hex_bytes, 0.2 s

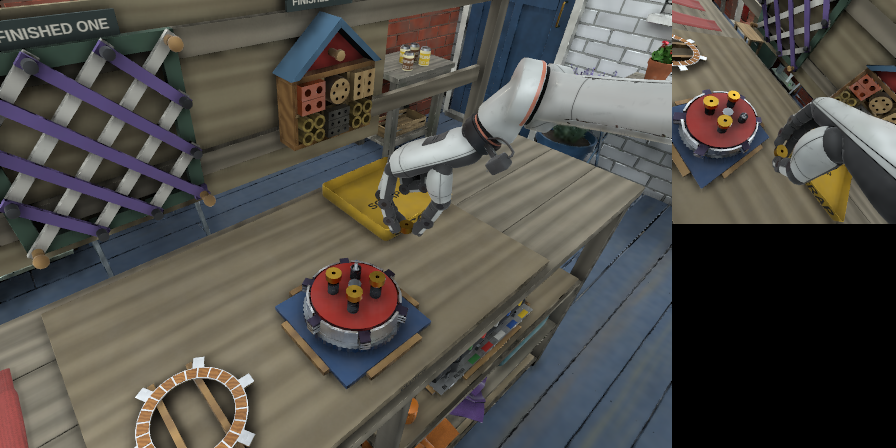R 144 463 580, -1 100 -1, -90 0 45, 15, tips 21 49 176, 33 86 178, 8 85 177, -15 60 80, -31 59 72. Base. Camera 614, 2 63 78, 100 -3 0

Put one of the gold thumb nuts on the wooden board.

67E73C8E67FD8089DBFF0800800800800800800800800800800800800800800800800800800
